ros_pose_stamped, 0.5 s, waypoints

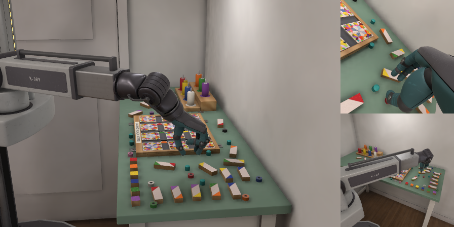R 700 -136 72, 0 0 -100, 89 46 0, 29, tips 15 25 122, 24 69 123, 6 69 123, -9 32 79, -18 32 70. Base. Camera 814 -1173 557, -16 93 -34, 99 17 0
pose: {position: {x: 0.7003, y: -0.1356, z: 0.0718}, orientation: {x: -0.520, y: -0.854, z: -0.001, w: 0.001}}
gripper: {position: 0.0286}
thumb: {thumb_x: 0.0149, thumb_y: 0.0255, thumb_z: 0.1215}
index: {index_x: 0.0240, index_y: 0.0691, index_z: 0.1228}
middle: {middle_x: 0.0058, middle_y: 0.0691, middle_z: 0.1227}
ring: {ring_x: -0.0088, ring_y: 0.0316, ring_z: 0.0787}
little: {little_x: -0.0180, little_y: 0.0319, little_z: 0.0703}
base: {forward: 0.0000, left: 0.0000, turn_left: 0.000}

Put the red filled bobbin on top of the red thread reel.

pose: {position: {x: 0.7050, y: -0.1673, z: 0.0500}, orientation: {x: -0.522, y: -0.853, z: 0.001, w: -0.002}}
gripper: {position: 0.0283}
thumb: {thumb_x: 0.0149, thumb_y: 0.0262, thumb_z: 0.1215}
middle: {middle_x: 0.0058, middle_y: 0.0690, middle_z: 0.1228}
ring: {ring_x: -0.0089, ring_y: 0.0315, ring_z: 0.0782}
little: {little_x: -0.0180, little_y: 0.0319, little_z: 0.0706}
base: {forward: -0.0001, left: 0.0000, turn_left: 0.000}
